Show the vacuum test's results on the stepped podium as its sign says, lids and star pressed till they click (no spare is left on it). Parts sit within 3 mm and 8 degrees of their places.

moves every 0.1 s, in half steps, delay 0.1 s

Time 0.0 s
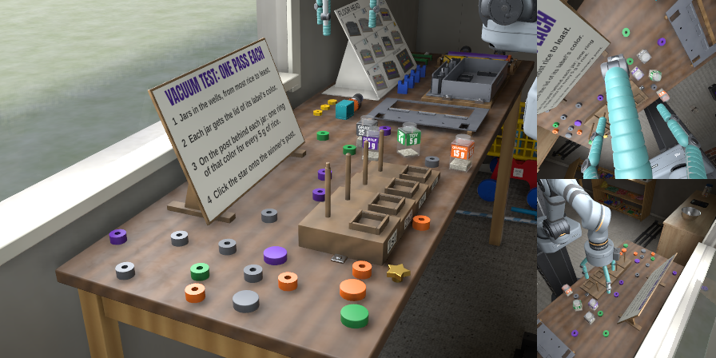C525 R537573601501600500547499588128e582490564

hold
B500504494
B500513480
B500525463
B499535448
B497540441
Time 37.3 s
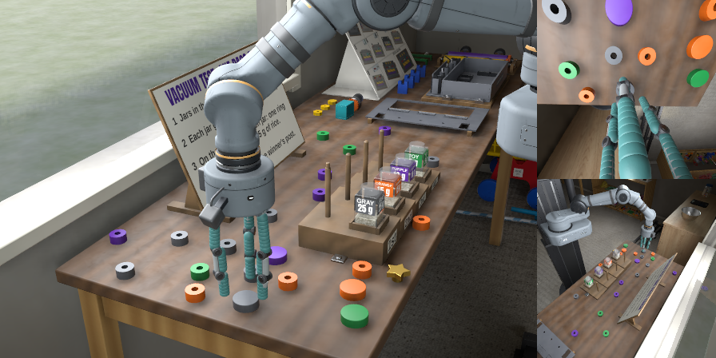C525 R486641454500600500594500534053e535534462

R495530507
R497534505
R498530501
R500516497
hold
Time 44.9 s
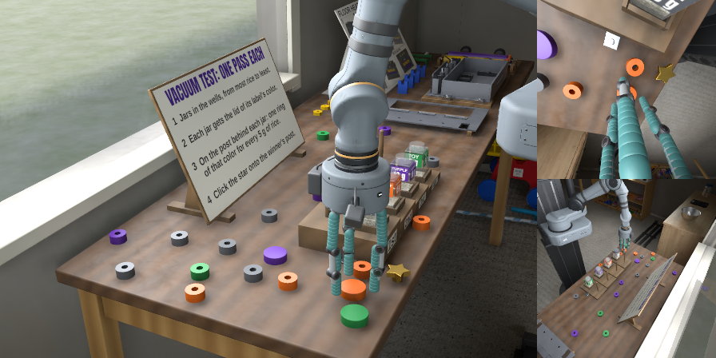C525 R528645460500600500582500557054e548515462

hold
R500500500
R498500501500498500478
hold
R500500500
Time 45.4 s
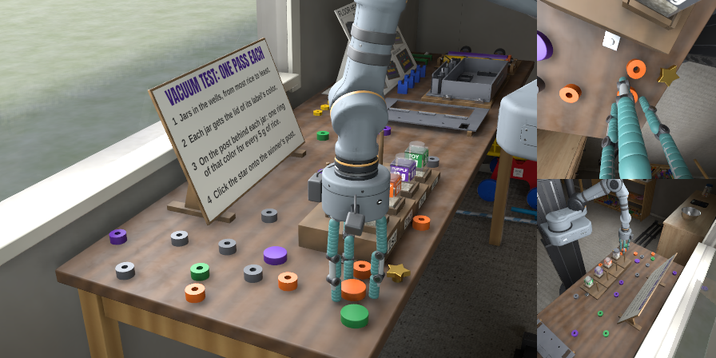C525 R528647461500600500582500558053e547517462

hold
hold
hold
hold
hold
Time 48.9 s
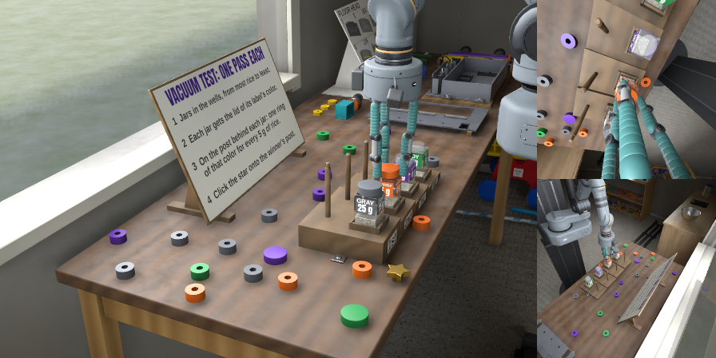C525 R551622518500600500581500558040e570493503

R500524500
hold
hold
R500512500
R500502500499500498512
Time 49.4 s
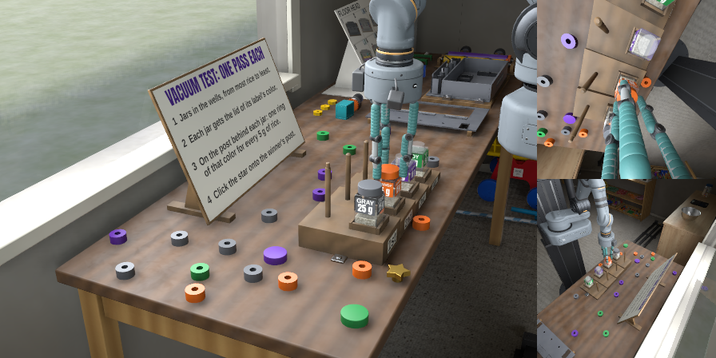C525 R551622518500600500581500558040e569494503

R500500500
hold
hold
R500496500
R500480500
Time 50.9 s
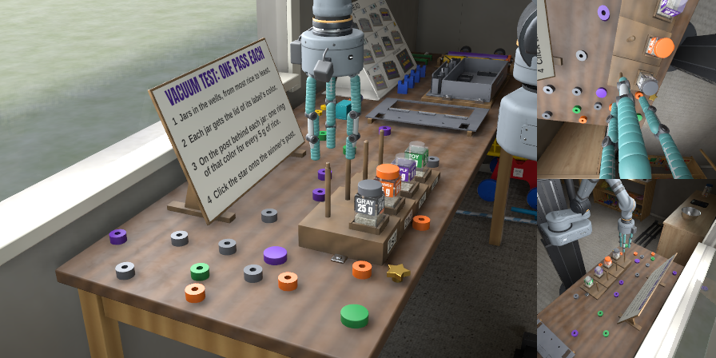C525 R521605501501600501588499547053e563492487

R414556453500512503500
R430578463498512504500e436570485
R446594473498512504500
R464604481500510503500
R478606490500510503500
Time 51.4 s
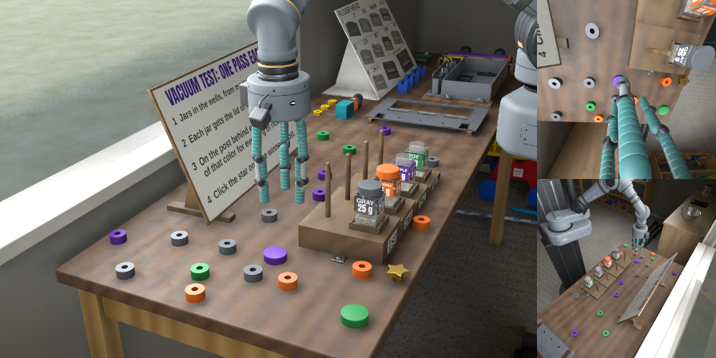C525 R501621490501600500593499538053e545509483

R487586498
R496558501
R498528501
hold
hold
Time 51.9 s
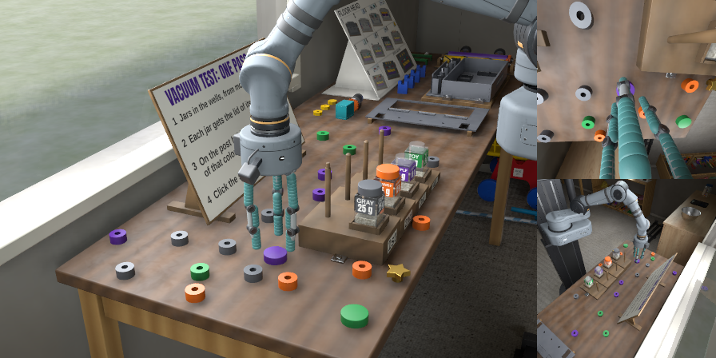C525 R498641488501600500594499534053e537522483

hold
R501516502
R500530503
R500534503
R498528501
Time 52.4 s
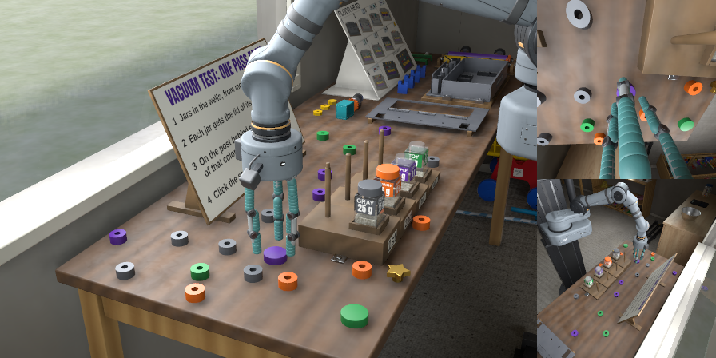C525 R498644488500600500594500534053e536525483

R500516500
hold
hold
R500500500500500500479
hold
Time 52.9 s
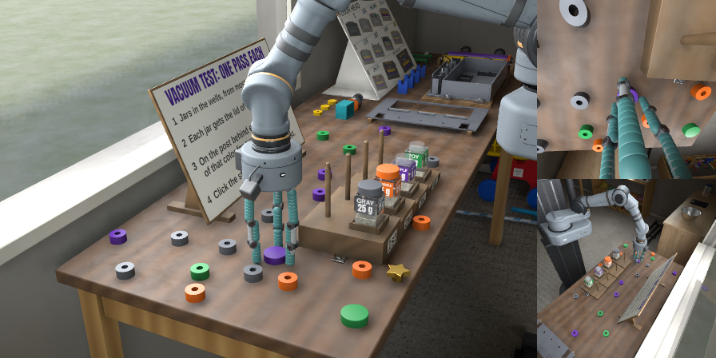C525 R497648488500600500594500534053e535527484

hold
hold
hold
hold
hold
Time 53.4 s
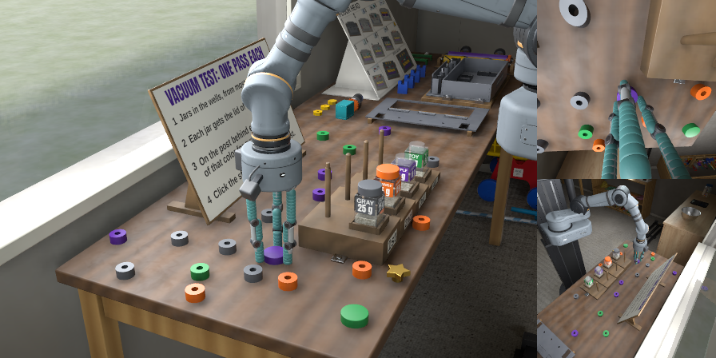C525 R497648488500600500594500534041e534528484

hold
R500496500
R500480500
R501460502
R505428503
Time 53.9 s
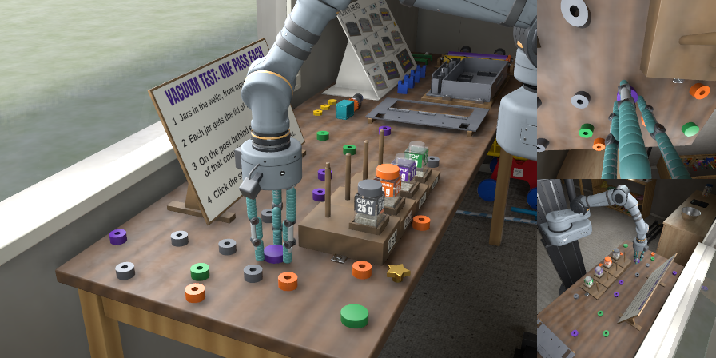C525 R497646488500600500594500534040e535526484

R509402508
R520392514
R530394522
R542402532
R553412542e563440514
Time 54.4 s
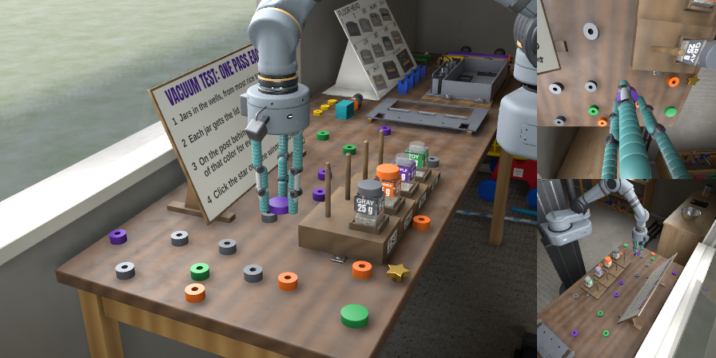C525 R501621491499600500594501534040e546508484

R568430552
R578446559
R584464565
R588480569
R589494571
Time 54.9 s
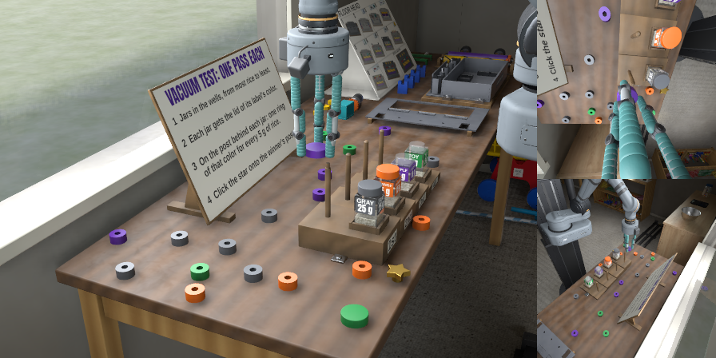C525 R519603506499600500594501534040e564493490

R590504572
R590510572
R590514572
R589520571
R586528568
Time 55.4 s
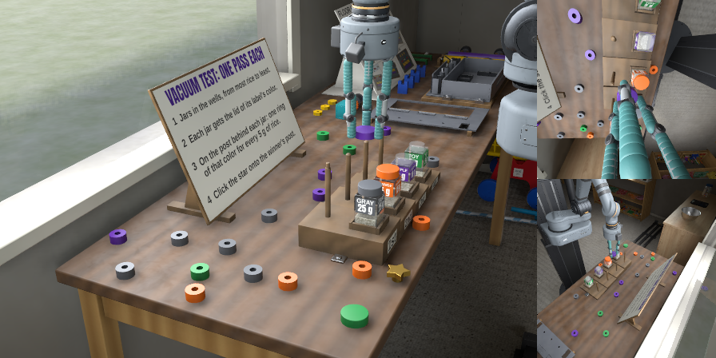C525 R543604525499600500594501534040e575487499

R581542565e512514556
R570556555
R545556535
R520546517
R505526506
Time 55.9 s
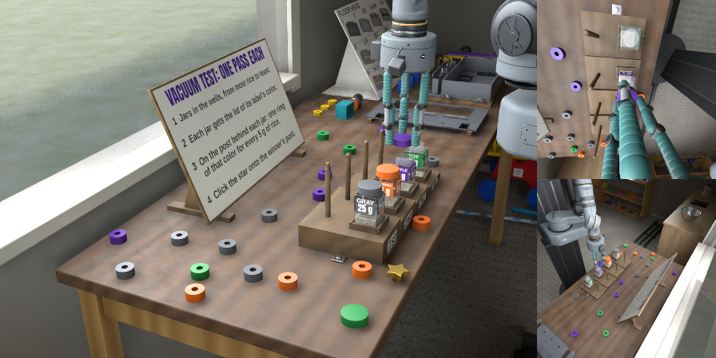C525 R562616539500600499594501533040e578491514

hold
hold
R500500500
hold
R500506500
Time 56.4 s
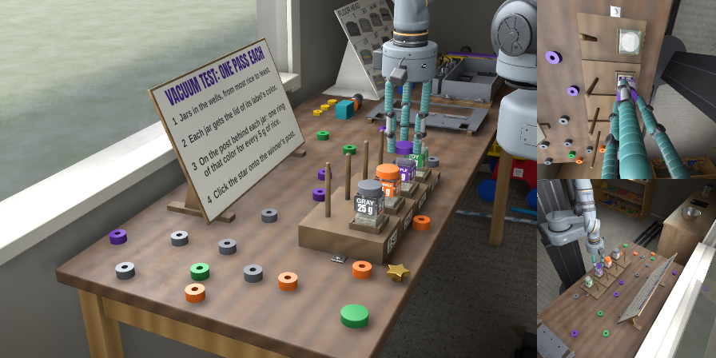C525 R563619540500600500594500534040e577492517

R502514499
R500520500
R500520500
R500518500
R500518500
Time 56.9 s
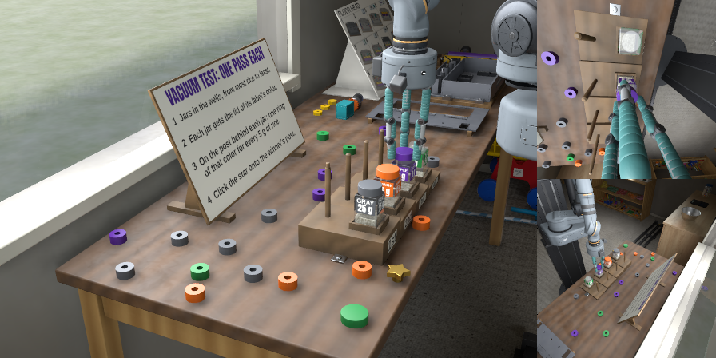C525 R563623540500600500594500534040e575495519

R500518500
R500524500
R500526500500502500500
hold
R500524500
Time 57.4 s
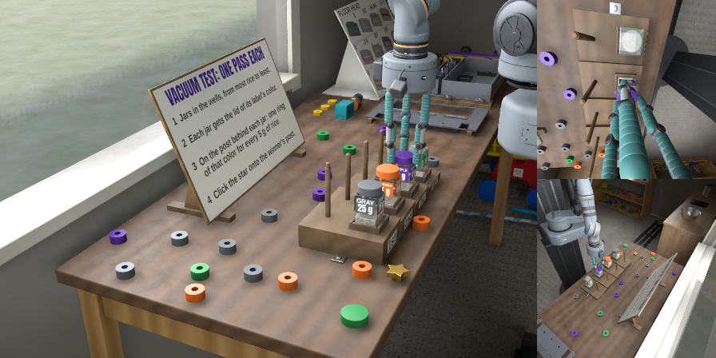C525 R563624540500600500594500533040e575496520

hold
hold
R500512500
R500502500499500498512
R500500500
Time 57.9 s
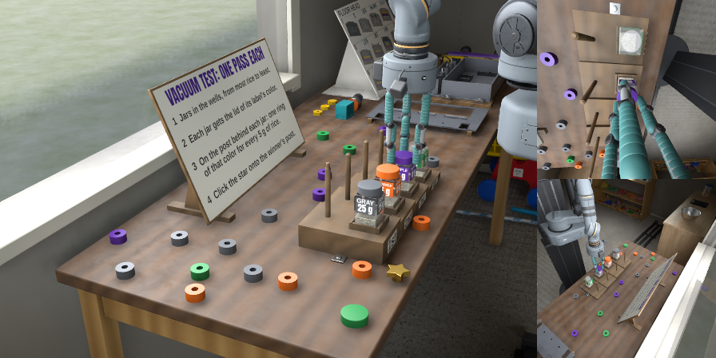C525 R563624540500600500594500533041e575496520

hold
hold
R500498500
R500488500
R500472500
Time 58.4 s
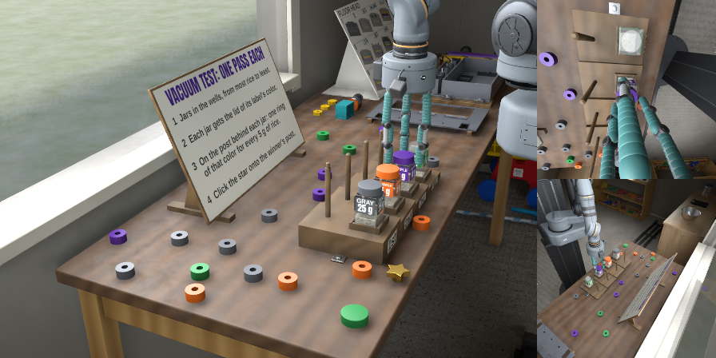C525 R563624540500600500594500533053e575496520

R500452500
R500438500
R500446500
R500464500
R500484500
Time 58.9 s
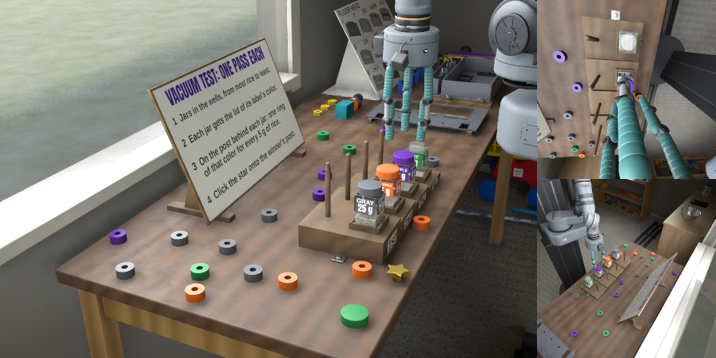C525 R563611540500600500594500533053e580488512

hold
hold
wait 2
B499503503
B497513513
B493528526
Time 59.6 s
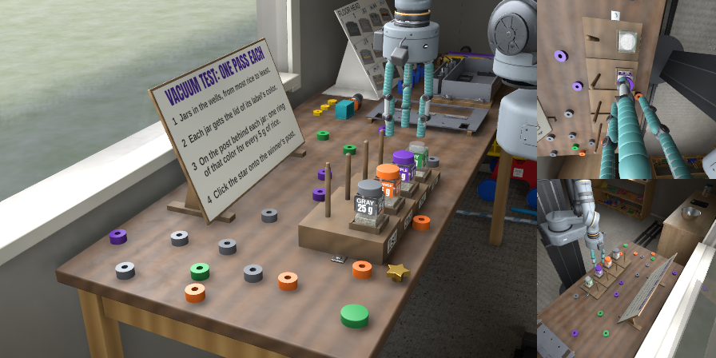C525 R563610540500600500594500533053e580487510

B489542539
B488551547
B489556552
B491557552
B494552548
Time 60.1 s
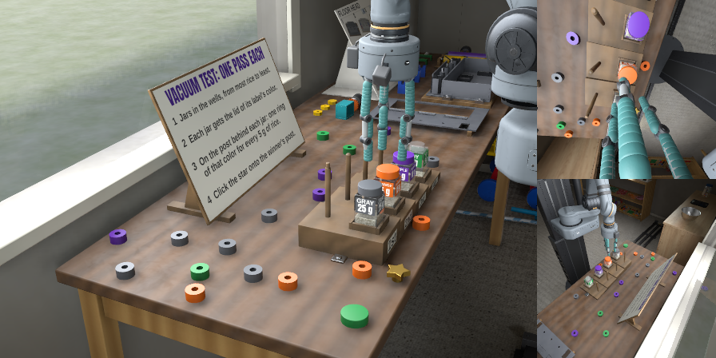C525 R546610507500600500588500547053e567487480

B497543540
B499530528
B499515514
hold
hold
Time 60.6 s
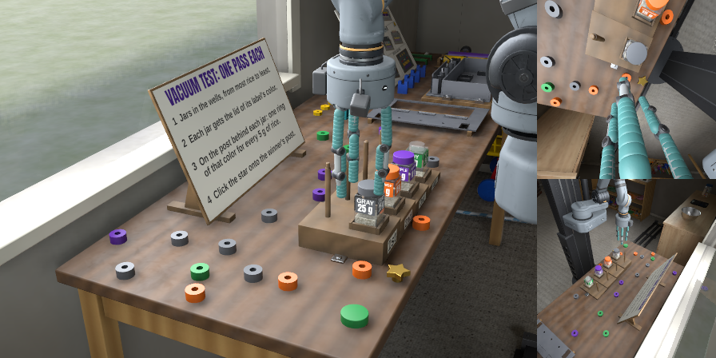C525 R531610477501600501582499558053e557487453

hold
hold
hold
hold
hold
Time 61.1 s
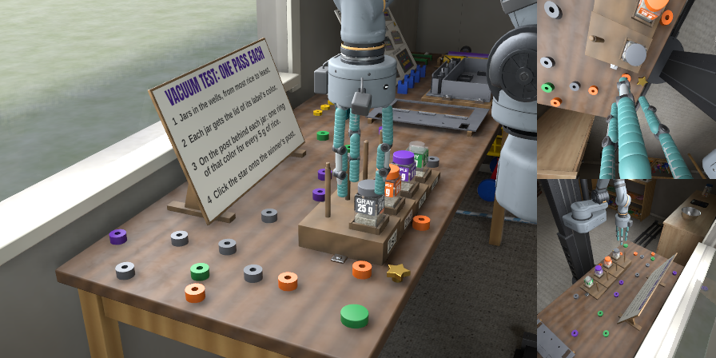C525 R532610478500600500582500557053e557487454

R498496492
R498494481500502500500
R494512461500508500500
R491536440500512500500
R490556427500516500500e471530476
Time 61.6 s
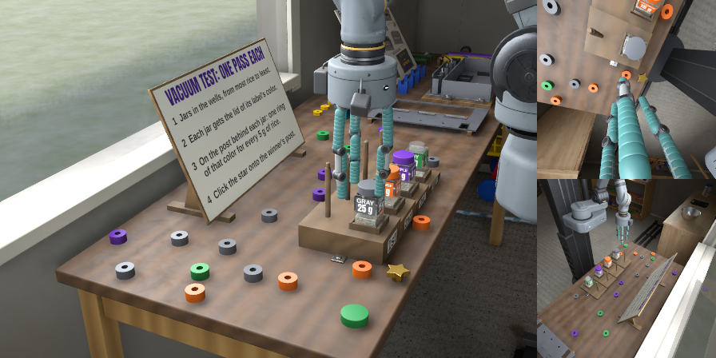C525 R531610473500600500583500555053e557487452

R489564426500518500500e468540471
R490566427500518500500
R491568429501518502500
R488570433499518503500
R490568438499516503500
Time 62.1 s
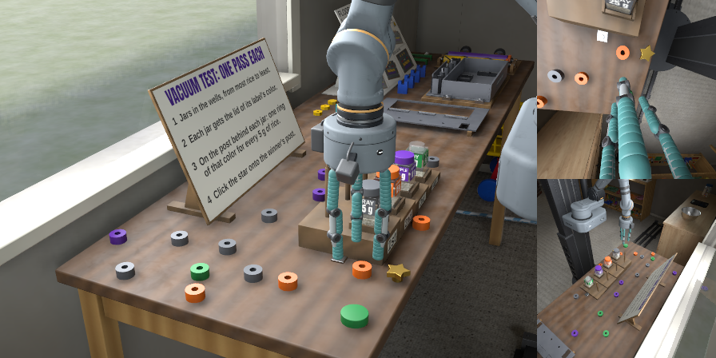C525 R529628454501600500591499541053e547498445

R495554456500510500500
R495536476500506500500
R498518490
hold
R500500500
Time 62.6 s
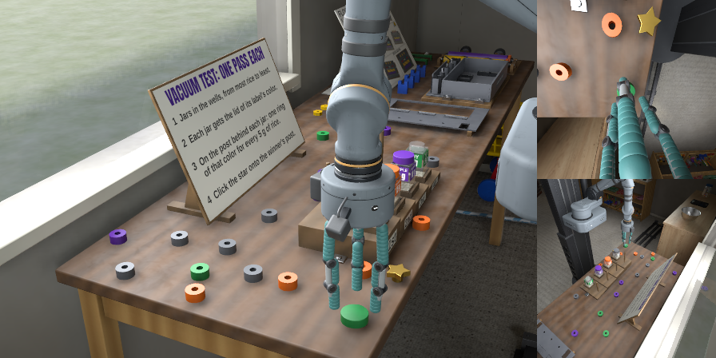C525 R527640443501600500594499533053e539508440

hold
hold
hold
R499514498
R499528498
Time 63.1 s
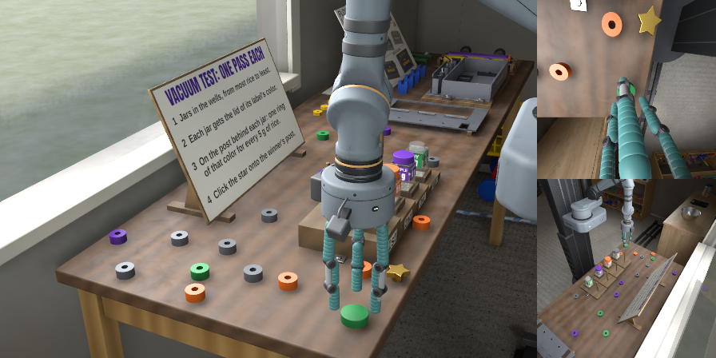C525 R527640443500600500594500533053e539508440

R497534499
R498528501501500502500
R500516500
Re518506496
Re516504497
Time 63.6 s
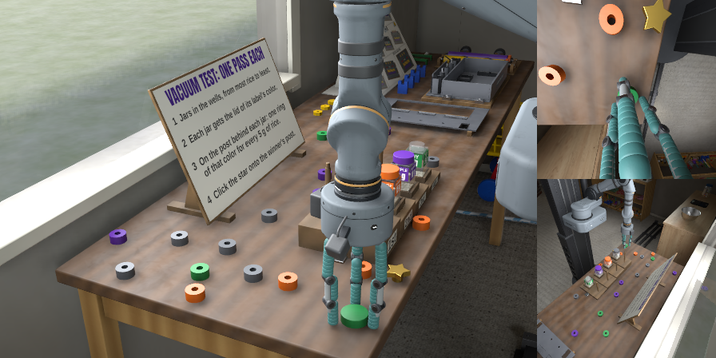C525 R527647443500600500594500533053e535515441

R500500500500500500479
hold
hold
hold
hold
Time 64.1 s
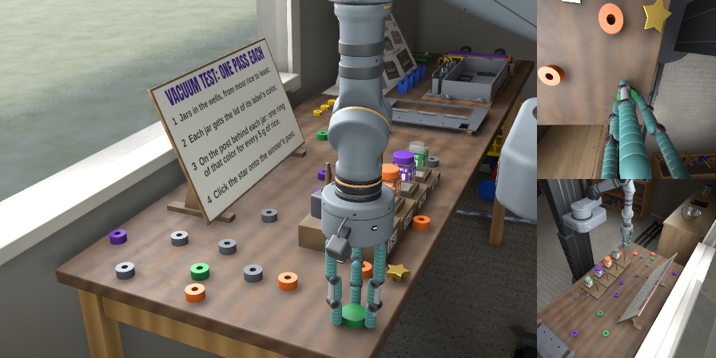C525 R527647443500600500594500533041e535515441

hold
hold
hold
R500498500
R500482500
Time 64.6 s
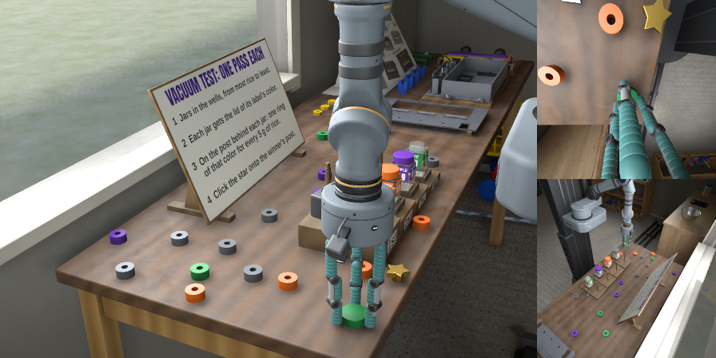C525 R527647443500600500594500533040e535515441

R504460503
R507430510
R509408520
R515404537
R522412556e569434518
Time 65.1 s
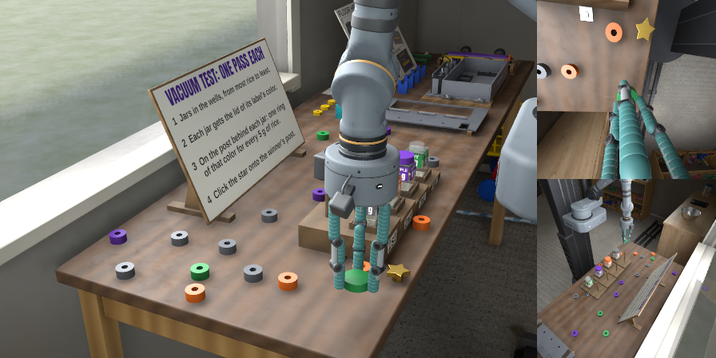C525 R528630446499600500594501533040e544502440

R531426574e568454523
R536440585e560470529
R538456595
R539468601
R541480605
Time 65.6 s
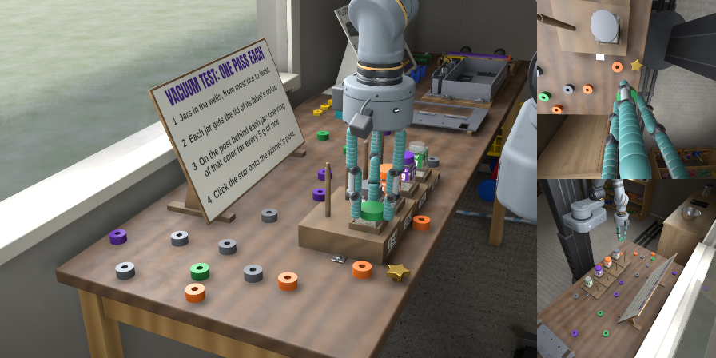C525 R537614468499600500594501533040e560489447

R542488606
R544494605
R542500606
R541504605
R541506605
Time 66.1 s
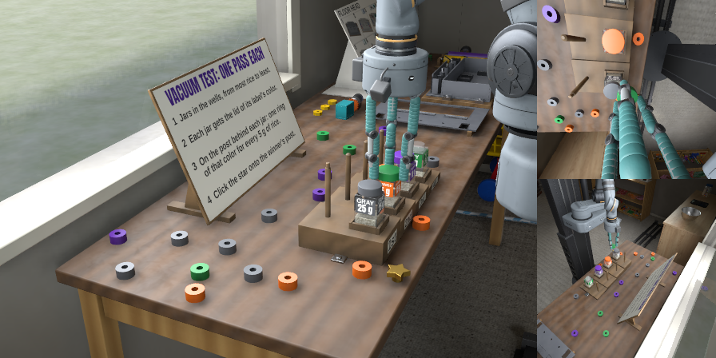C525 R548611496500600499594501533040e564489463

R542508602
R543510604
R541510605
R540510603
R540512603
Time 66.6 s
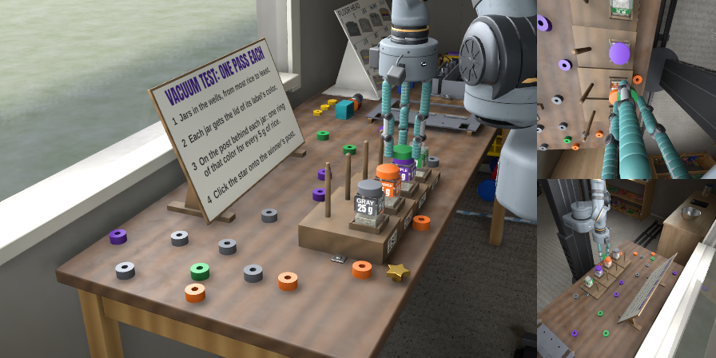C525 R559614524500600499594500533040e566494484

R540512603
R540512603
R540514603
R538516597
R534518586e520540561
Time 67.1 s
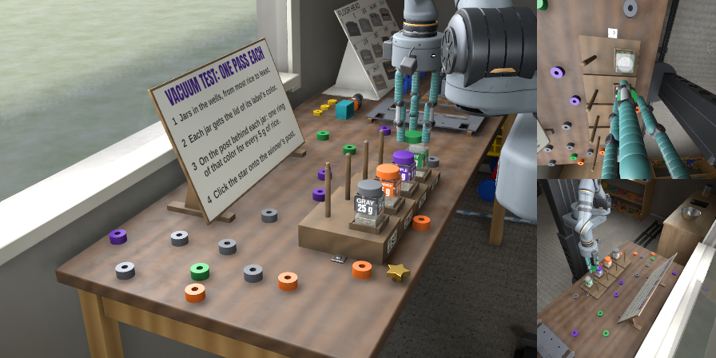C525 R570617552500600499594500533040e570502507

R523520558
R510518526
R502510508
hold
hold
